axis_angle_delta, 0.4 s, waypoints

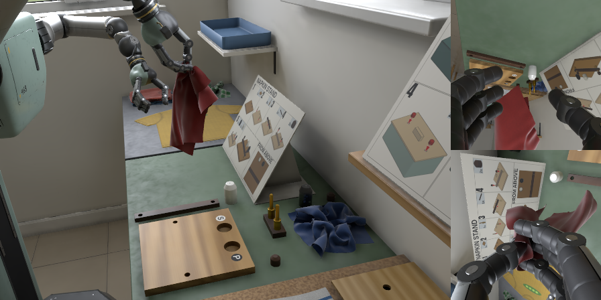R 537 -28 414, 47 16 -87, -81 -31 -50, 0, tips 0 -8 145, 23 -3 144, 0 10 149, -23 -3 144. L 420 259 223, 33 -61 -72, 88 48 0, 49, tips 0 35 145, 23 -33 147, 0 -33 147, -23 -33 147. Base. Camera 561 -1077 662, 6 90 -43, 99 -9 -6

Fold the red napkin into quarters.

right position: -0.3 4.6 1.5; rotation: 0.56 0.02 -0.83 10.5; thumb: 0.0 1.2 -0.6; index: 0.0 0.0 0.0; middle: 0.0 -1.3 -0.5; ring: 0.0 0.0 0.0
left position: 0.0 0.7 0.1; rotation: -0.85 -0.52 0.03 3.4; gripper: 5.0; thumb: 0.0 0.1 0.0; index: 0.0 0.0 0.0; middle: 0.0 0.0 0.0; ring: 0.0 0.0 0.0
base: 0.0 0.0 0.0
